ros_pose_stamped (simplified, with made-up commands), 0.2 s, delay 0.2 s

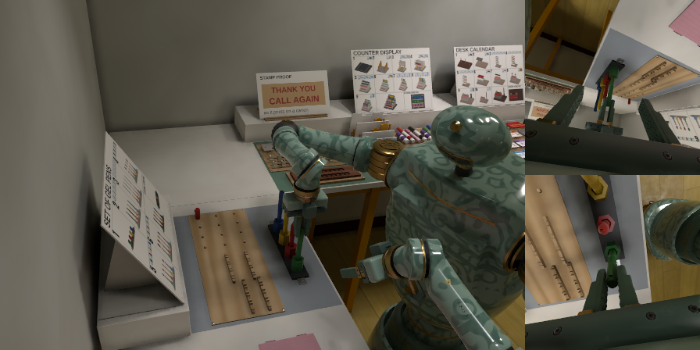R 395 -229 143, 0 1 -100, -97 24 0, 15. L 385 -7 196, -2 -71 -71, 100 -2 0, 80. Base. Camera 990 510 901, -45 -72 -53, -87 50 5
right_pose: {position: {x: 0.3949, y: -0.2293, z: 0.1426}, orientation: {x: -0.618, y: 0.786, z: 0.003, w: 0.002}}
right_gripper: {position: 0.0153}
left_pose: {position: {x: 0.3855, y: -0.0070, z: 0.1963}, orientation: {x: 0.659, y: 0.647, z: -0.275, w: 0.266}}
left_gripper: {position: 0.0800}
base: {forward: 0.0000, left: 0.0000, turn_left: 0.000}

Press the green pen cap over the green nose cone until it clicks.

right_pose: {position: {x: 0.3953, y: -0.2293, z: 0.1464}, orientation: {x: -0.618, y: 0.786, z: 0.004, w: 0.004}}
right_gripper: {position: 0.0003}
left_pose: {position: {x: 0.3851, y: -0.0069, z: 0.1966}, orientation: {x: 0.659, y: 0.647, z: -0.275, w: 0.267}}
